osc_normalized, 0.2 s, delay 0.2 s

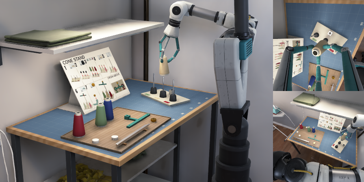R 522 -546 228, 27 -4 -96, -83 50 -26, 36, tips 0 -24 198, 21 12 199, -21 12 199. Camera -316 1636 772, 40 -87 -30, -91 -42 0

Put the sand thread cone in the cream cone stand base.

[0.000, 0.001, -0.105, -0.002, -0.005, 0.001, 0.76, 0.000, 0.000, 0.000, 0.000, 0.000, 0.000, 0.000, 0.000, 0.000]
